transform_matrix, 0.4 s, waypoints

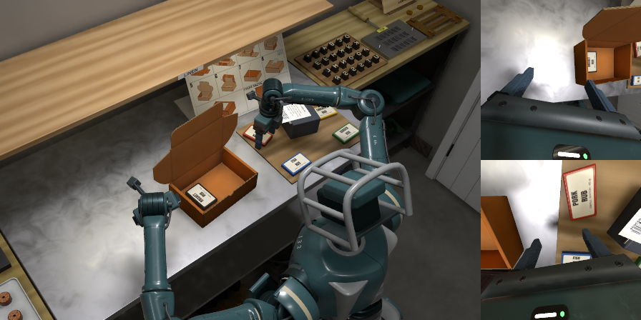R 483 -245 87, -1 1 -100, 15 -99 -1, 80. L 469 245 171, 38 -37 -85, -33 -91 24, 100. Base. Camera -200 783 1377, 40 -52 -75, -75 -66 7
right matrix: 0.989 0.150 -0.006 0.483 0.150 -0.989 0.011 -0.245 -0.004 -0.011 -1.000 0.087; gripper: 0.080
left matrix: 0.865 -0.334 0.376 0.469 -0.192 -0.910 -0.367 0.245 0.465 0.245 -0.851 0.171; gripper: 0.100
base: 0.000 0.000 0.000

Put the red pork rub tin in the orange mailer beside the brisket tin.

right matrix: 0.987 0.159 0.001 0.548 0.159 -0.987 0.005 -0.291 0.002 -0.005 -1.000 0.074
left matrix: 0.865 -0.334 0.376 0.469 -0.192 -0.910 -0.367 0.245 0.464 0.245 -0.851 0.171
